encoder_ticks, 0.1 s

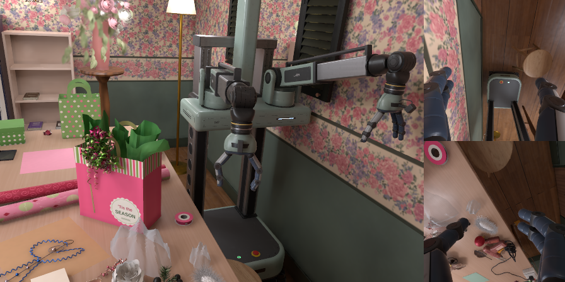R joints 16 96 211 0 -87 -80, 690 -350 991, 14 -4 -99, 44 90 3, 78, tips 0 -50 146, 12 45 147, -12 45 147. L joints 0 105 235 0 -105 90, 683 170 1094, 0 0 -100, 0 -100 0, 126, tips 0 75 145, 12 -74 147, -12 -74 147. Torso joints 659. Camera 1456 -743 1441, -87 35 -36, 35 94 6
2227,3139,211,2049,1054,1142,78,0,-50,146,12,45,147,-12,45,147,2048,3244,235,2048,852,3072,126,0,75,145,12,-74,147,-12,-74,147,659

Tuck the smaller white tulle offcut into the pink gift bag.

2277,3098,220,2048,1124,1183,69,0,-48,146,12,47,147,-12,47,147,2048,3244,235,2047,852,3072,126,0,75,145,12,-74,147,-12,-74,147,659
